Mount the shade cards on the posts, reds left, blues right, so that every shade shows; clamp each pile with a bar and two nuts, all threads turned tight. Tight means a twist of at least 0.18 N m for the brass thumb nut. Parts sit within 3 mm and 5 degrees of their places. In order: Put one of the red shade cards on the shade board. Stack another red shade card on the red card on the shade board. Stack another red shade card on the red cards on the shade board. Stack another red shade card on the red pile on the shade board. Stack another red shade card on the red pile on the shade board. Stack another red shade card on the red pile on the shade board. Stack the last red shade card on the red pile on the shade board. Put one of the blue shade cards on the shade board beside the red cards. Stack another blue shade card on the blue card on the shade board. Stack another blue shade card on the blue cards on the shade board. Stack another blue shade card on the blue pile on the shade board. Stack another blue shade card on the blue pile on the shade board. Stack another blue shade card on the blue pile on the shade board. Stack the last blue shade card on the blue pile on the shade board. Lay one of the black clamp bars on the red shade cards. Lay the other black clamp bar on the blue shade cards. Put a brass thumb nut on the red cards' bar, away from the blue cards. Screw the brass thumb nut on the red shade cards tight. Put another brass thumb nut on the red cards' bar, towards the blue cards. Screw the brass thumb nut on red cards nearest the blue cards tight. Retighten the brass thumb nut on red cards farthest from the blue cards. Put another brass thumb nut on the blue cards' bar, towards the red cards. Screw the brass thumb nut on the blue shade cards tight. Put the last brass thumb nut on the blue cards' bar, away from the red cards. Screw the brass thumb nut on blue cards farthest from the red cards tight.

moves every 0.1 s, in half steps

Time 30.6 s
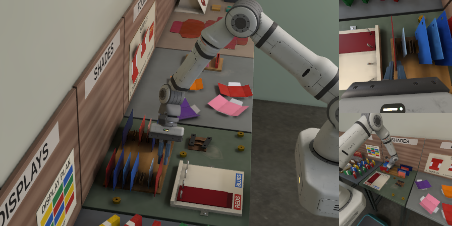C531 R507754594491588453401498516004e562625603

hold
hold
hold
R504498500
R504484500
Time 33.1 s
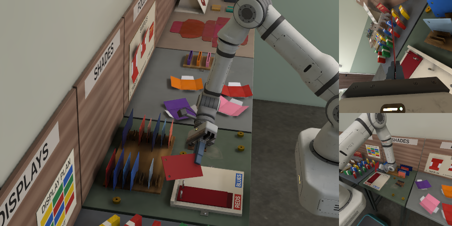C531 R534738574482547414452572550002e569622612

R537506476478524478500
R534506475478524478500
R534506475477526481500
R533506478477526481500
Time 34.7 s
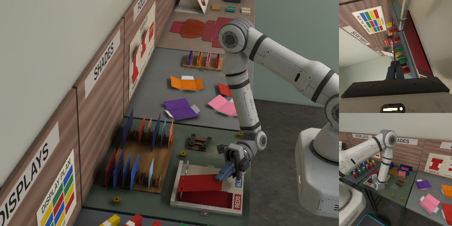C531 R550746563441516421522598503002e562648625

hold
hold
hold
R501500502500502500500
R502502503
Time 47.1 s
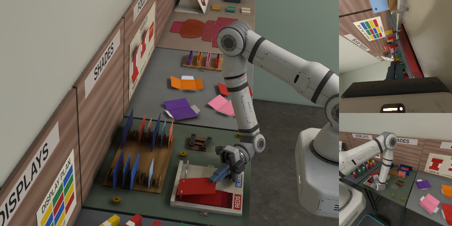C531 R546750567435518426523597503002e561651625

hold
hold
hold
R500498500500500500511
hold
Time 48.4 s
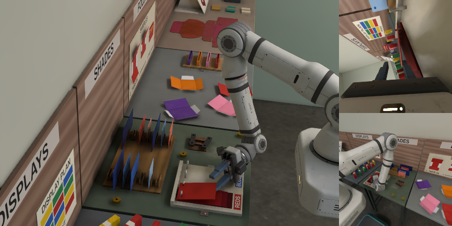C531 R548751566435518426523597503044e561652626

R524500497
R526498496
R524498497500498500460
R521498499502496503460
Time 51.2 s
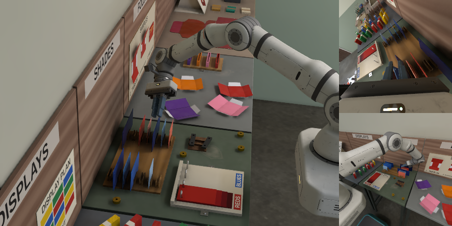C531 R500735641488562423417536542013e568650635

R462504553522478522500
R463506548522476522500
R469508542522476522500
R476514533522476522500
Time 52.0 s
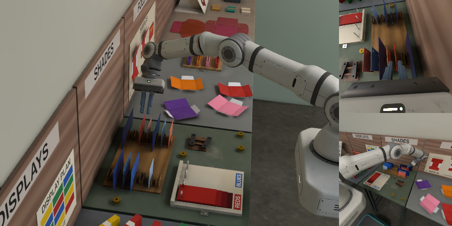C531 R490742655489579440402501518013e564665635

R498546504506494506500
R499536503
R501520502
hold
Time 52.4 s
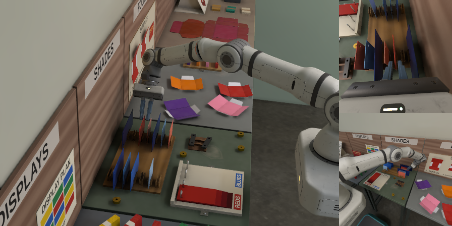C531 R489749656489580441401499517013e564670635

hold
hold
R502518499
R503532498500500500486
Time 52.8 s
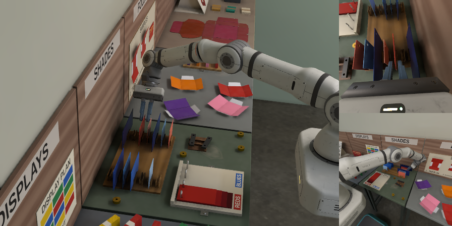C531 R490751655489580441401499517013e564671635

R503526498
R500506500
hold
R504500500
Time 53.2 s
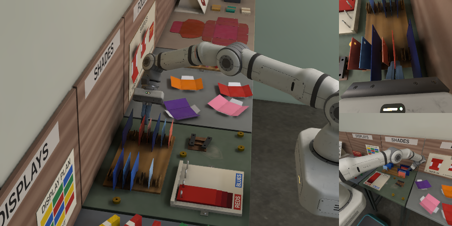C531 R489753655488580441401498517002e564673635

hold
R504498500
R504484500
R504466500
R504430500
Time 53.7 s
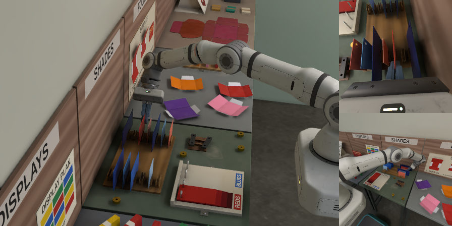C531 R489751655489580441401499517002e564670635

R505408497499502498500
R505412490494506494500
R509426480488512488500
R516442472484518484500
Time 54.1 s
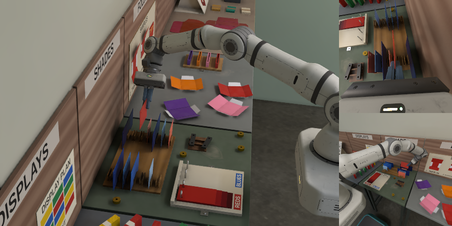C531 R491733653489578439402503521002e565657634

R522454463480522482500
R525466457477524481500
R529472452479526480500
R533478445479526480500
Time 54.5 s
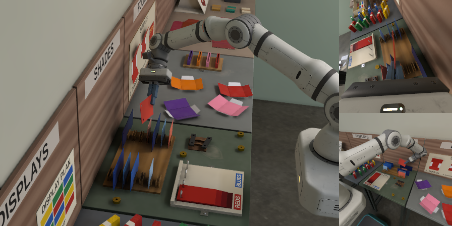C531 R496726645488570429409521536002e568645633

R535482442479524480500
R536490436478524478500
R539494432478524478500
R541498429479524480500
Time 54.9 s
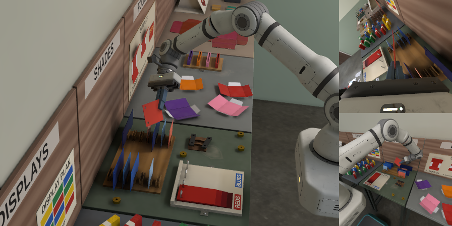C531 R503723631484560422422541547002e572634629

R543502428479524480500
R545508427479524480500
R543512425479524480500
R545514424479524480500
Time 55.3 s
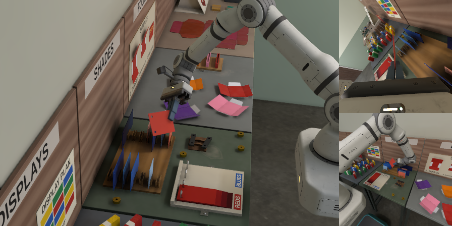C531 R513725615477550417438559552002e575626626

R545516424479526480500
R545518424478526478500
R543520425478524478500
R545522427479524480500
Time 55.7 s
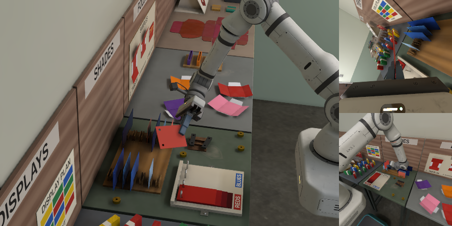C531 R522729599468540414458575551002e575623623

R543524428479524480500
R540524431479524480500
R538526435479524480500
R536526439479524480500
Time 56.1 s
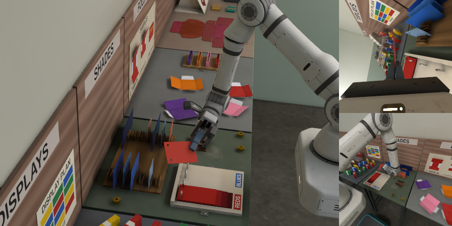C531 R531734584458532415479587544002e573624622

R535526442479524480500
R531526446479524480500
R528524453479526480500
R525522460479526480500
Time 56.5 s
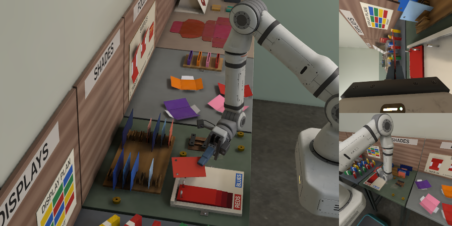C531 R537740573446526420500595531002e567631621

R521520464479524480500
R515518470479524480500
R511518479479524480500
R508518486480522482500
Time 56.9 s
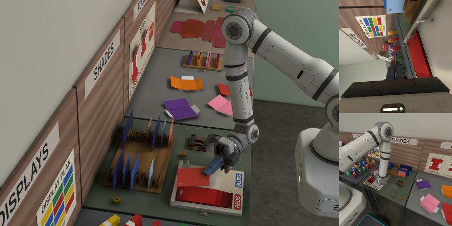C531 R541744567436523427518597514002e562639619

R505518490484518484500
R503516493489512490500
R502512496495506496500
R502506499
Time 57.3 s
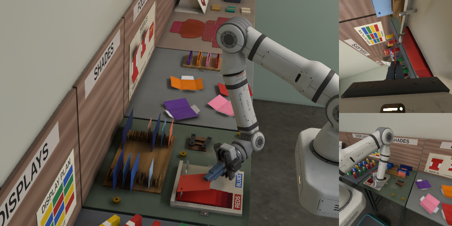C531 R541747565431522431527596504002e559645618

R500502500
hold
hold
R500502500
R501506502500502500500
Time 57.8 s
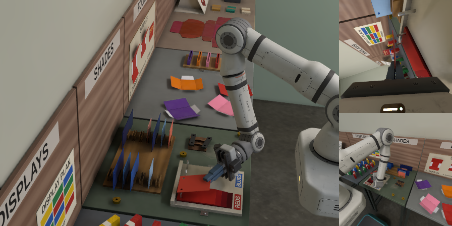C531 R541748565431522431527596504002e559646618

R503510501
R503512501
R500514500
R500512500
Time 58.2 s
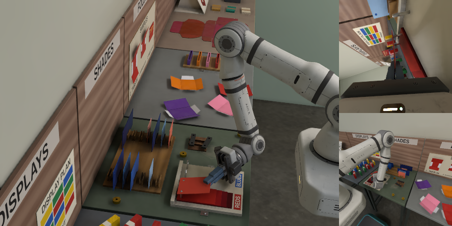C531 R542751565430522432527596504002e558649619

R500508500
hold
hold
hold
R500500500500500500511
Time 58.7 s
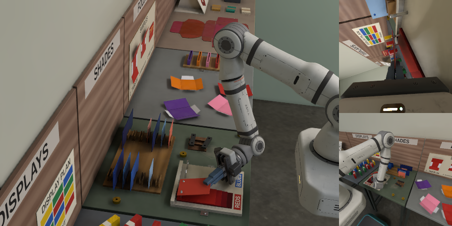C531 R542751565430522432527596504002e558650619

hold
hold
hold
hold
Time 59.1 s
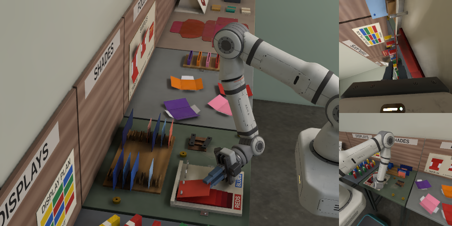C531 R542751565430522432527596504013e558650619

hold
R502498499500500500537
R506498499
R515500498
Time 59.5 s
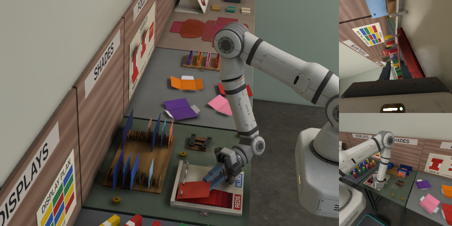C531 R542751565430522432527596504026e558650619

R526500496
R530498496
R530498496501498502500
R524498502505494504464
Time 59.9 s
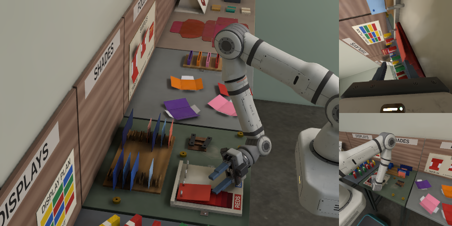C531 R548751564430522432526596504050e559652623

R515494510510488508500
R502490520514482515500
R493488527519478519500
R487486536521476523500
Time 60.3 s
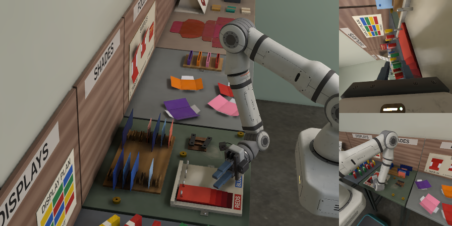C531 R549750568437522426516597516028e564648627

R484484543522474522500
R480484549522474522500
R476486554522474522500
R476486557521476523500
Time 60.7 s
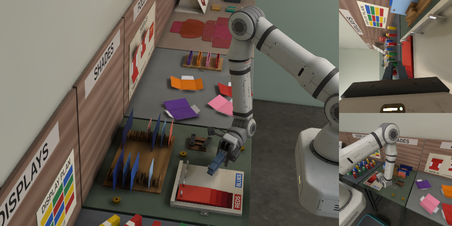C531 R545746578448526419495594533014e570639630

R474486562521476523500
R472486566522476522500
R471486569522474522500
R470486570522474522500
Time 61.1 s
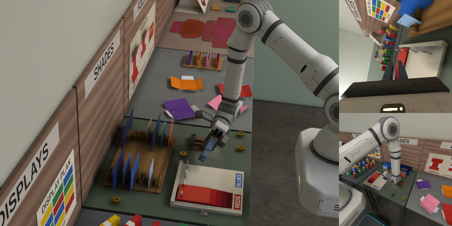C531 R540744590457531415476587544014e575633632

R469488572521476523500
R470488574521476523500
R470490574522476522500
R467490573522476522500
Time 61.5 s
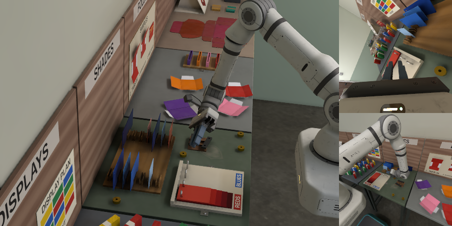C531 R533741608469539414452572550014e577632634

R467490573521476523500
R469492572521476523500
R472492570522476522500
R473494568522476522500
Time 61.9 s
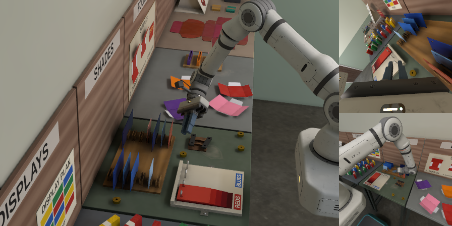C531 R526739623477549416432554550014e578634636

R474496565522474522500
R473498560522474522500
R476496557522476522500
R477498551521476523500
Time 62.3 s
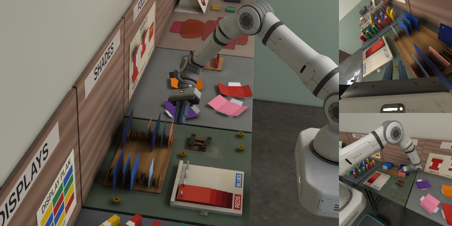C531 R521738636484559421416534543014e577637637

R479502547521476523500
R483504541522476522500
R487504533522476522500
R490508527521476520500
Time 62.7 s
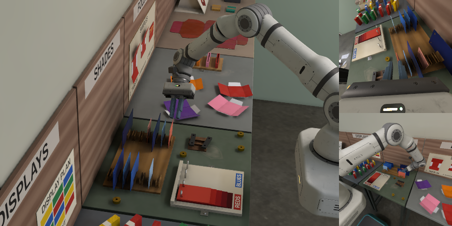C531 R517739645487569428406514530014e576639637

R492514521519476519500
R495524515516482516500
R498538508512488512500
R499542503506494506500
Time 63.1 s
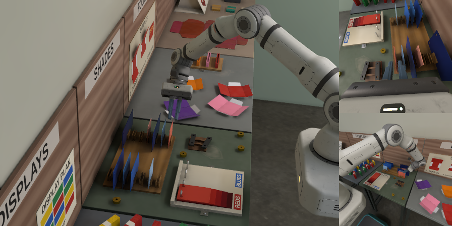C531 R516744649488575435402500518014e575641637

R498536501
R500520500
R502508499
hold
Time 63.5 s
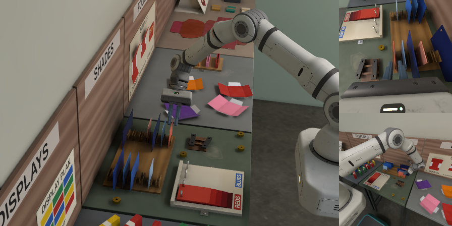C531 R516749649488575435401499517014e574644638

R500500500
hold
R501504502
R501516502
R501518502500500500486
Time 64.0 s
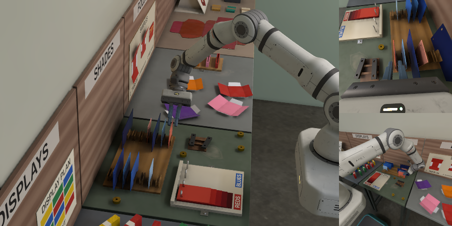C531 R516750649488576436401499517014e573645638

R502510499
R502502499
hold
R502492499
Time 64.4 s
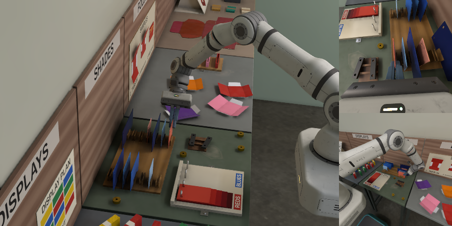C531 R516752649488576436401499517002e573646638

R502478499
R502452499
R502430496499502498500
R504428491494506494500
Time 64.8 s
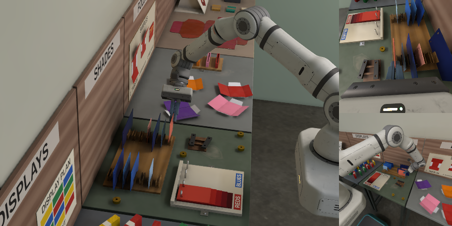C531 R516745649488576436401499517002e575640637

R506448483488512488500
R506470475484518484500
R508486467480524482500
R510492462480526482500
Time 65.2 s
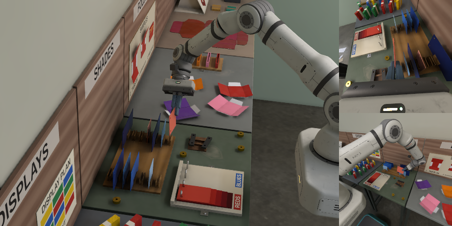C531 R517735644487569429405512529002e576635636

R513496455479524480500
R515498451479524480500
R515500447479524480500
R515500444479526480500
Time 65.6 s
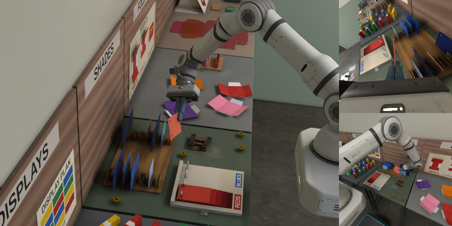C531 R520735634483560422415531542002e577633635

R516502441479526480500
R518502438479524480500
R519504435479524480500
R519504435479524480500
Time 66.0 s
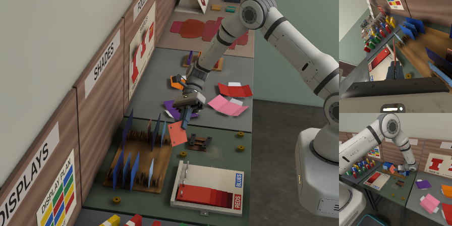C531 R524736620476550417429550551002e577630632

R519504435479524480500
R518506433480524482500
R520508432480526479500
R520508432480526479500
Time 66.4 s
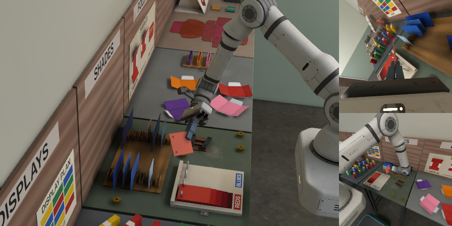C531 R527737606467542415448567553002e576628630

R518508433479524480500
R519508435479524480500
R517510436479524480500
R518510438479524480500
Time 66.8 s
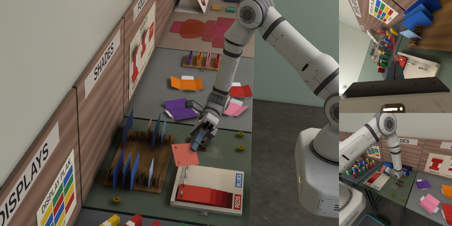C531 R531739592457534416468581549002e574629627

R516510441479524480500
R515510444480524482500
R515510447480524482500
R513510452479526480500
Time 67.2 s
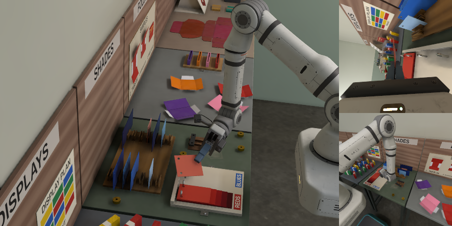C531 R535741580447528420489591540002e569632624

R512510458480526479500
R510510462480524479500
R508512467479524480500
R507512473479524480500
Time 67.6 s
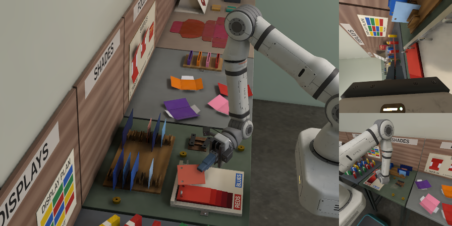C531 R537744572437526427509596526002e564637621

R504510479479526480500
R502510485480524482500
R503514489484520484500
R501514495488514488500
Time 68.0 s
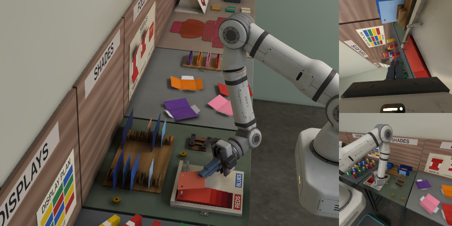C531 R537747568428525435525596509002e560642617

R501512497494508494500
R502508499498504497500
R502504499
hold
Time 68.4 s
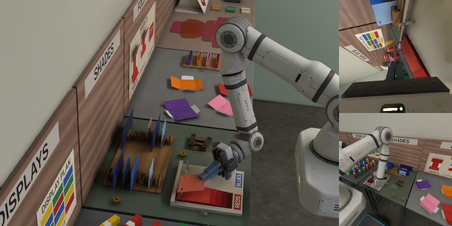C531 R537748568426525437529596505002e558644616

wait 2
R500500500
R500502500
R500508500
R500514500
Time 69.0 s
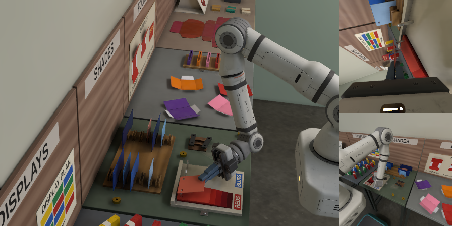C531 R537750568427525437529596505002e558645617

R500516500
R500514500
hold
hold
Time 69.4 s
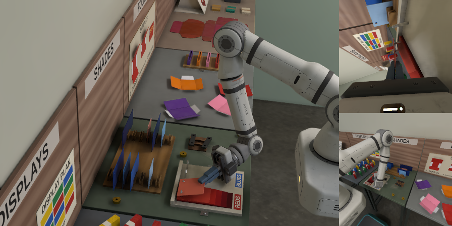C531 R537752568427525437529596505002e557648617

hold
R502500499500500500511
hold
hold
hold
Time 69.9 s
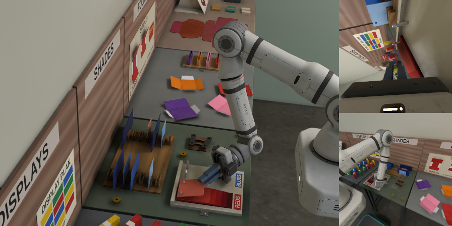C531 R538752568426525437529596505010e557648617

hold
hold
R503500501500500500527
R509500499
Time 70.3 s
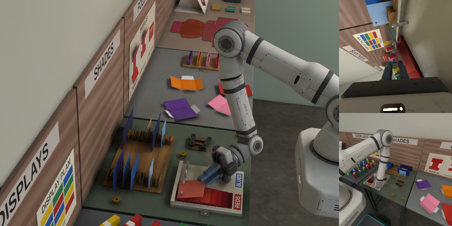C531 R538752568427525437529596505021e557648617

R520498498
R532498495
R536498497501498502474
R529496501504494507500
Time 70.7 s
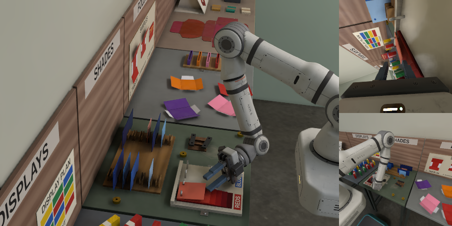C531 R543752567427525437528596505040e558650620

R513492511509488511500
R498488520515482514500
R486484527519478519500
R480484533520476521500
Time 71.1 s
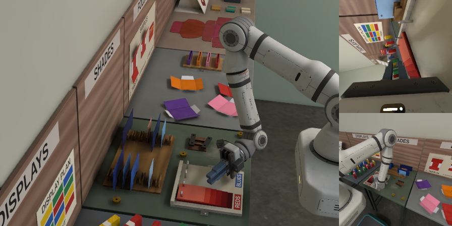C531 R544749571432524431517597517013e563646625

R475484540521474523500
R471482548522474522500
R468482552521476520500
R465482554520476521500
